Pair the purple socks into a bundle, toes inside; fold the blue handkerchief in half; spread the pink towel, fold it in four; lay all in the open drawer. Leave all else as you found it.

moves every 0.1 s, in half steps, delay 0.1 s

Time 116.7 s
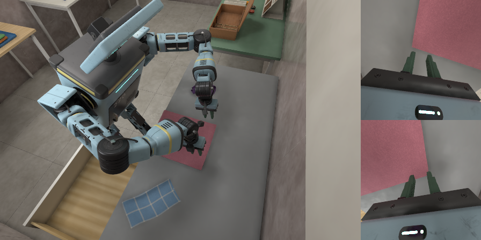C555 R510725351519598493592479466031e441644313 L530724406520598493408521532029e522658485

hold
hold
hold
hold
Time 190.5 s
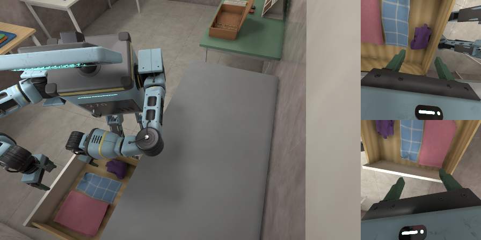C555 R347712317500600500510500401090e277651350 L388729348504599511533488594075e465669338

L596468487496482500500e599474512
L602482488496482500500e605480520
L603488490496484500500e606488530
L603488490496484500504e605490538
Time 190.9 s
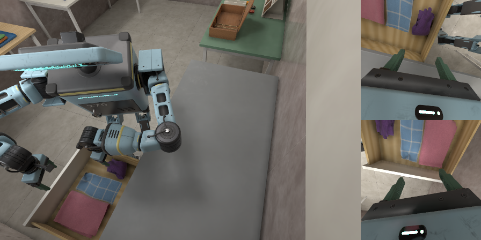C555 R347712317500600500510500401090e277651350 L409718345502600508521492597080e485663340

L601488490496484500500e602490546
L601488490498484500500e597490552
L601486490496484500500e597488562
L603488490496484500504e590492569
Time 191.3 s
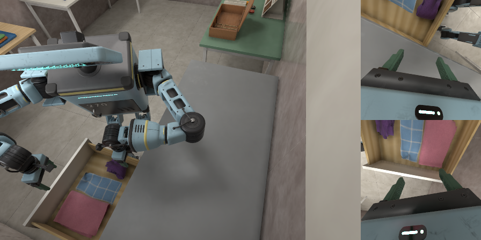C555 R347712317500600500510500401090e277651350 L431715343501600505509495599084e508661350

L602486488496482500500e583490574
L601488490496482500500e577492578
L595488489496486500500e565492577
L583492492498488500500
